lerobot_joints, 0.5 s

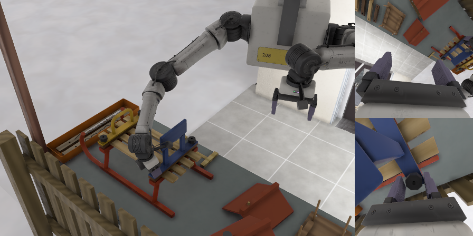R joints 61 42 -77 50 -90 82 45, 578 -418 204, -21 18 -96, 64 77 1, 44. L joints 110 16 -95 70 108 -97 54, 599 63 625, 0 0 -100, 0 -100 0, 94. Torso joints 522. Base. Camera 1547 21 1298, -75 -26 -62, -31 95 -2
{"right_j1.pos": 61.3, "right_j2.pos": 41.6, "right_j3.pos": -77.3, "right_j4.pos": 49.8, "right_j5.pos": -90.1, "right_j6.pos": 82.1, "right_j7.pos": 44.5, "right_grip.pos": 47, "left_j1.pos": 110.4, "left_j2.pos": 15.8, "left_j3.pos": -95.0, "left_j4.pos": 69.6, "left_j5.pos": 108.2, "left_j6.pos": -97.4, "left_j7.pos": 54.2, "left_grip.pos": 100, "t1.pos": 521.6, "forward.pos": 0.0, "left.pos": 0.0, "turn_left.pos": 0.0}

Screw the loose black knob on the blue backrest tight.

{"right_j1.pos": 65.0, "right_j2.pos": 38.8, "right_j3.pos": -85.6, "right_j4.pos": 52.8, "right_j5.pos": -100.4, "right_j6.pos": 85.0, "right_j7.pos": -6.2, "right_grip.pos": 47, "left_j1.pos": 110.4, "left_j2.pos": 15.8, "left_j3.pos": -95.0, "left_j4.pos": 69.6, "left_j5.pos": 108.2, "left_j6.pos": -97.4, "left_j7.pos": 54.2, "left_grip.pos": 100, "t1.pos": 521.6, "forward.pos": -0.1, "left.pos": -0.1, "turn_left.pos": 0.0}
